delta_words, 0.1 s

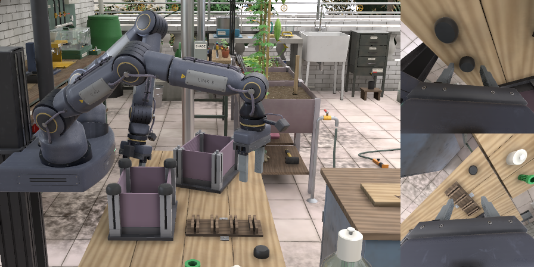R 133 466 1180, 0 100 0, -59 0 -81, 66. L -238 643 1582, -15 97 -21, 81 0 -59, 62. Base. Camera 673, 0 29 96, 100 0 0

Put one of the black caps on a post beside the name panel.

R right 0 L down 12 tipaway 0 close 7 B500500500
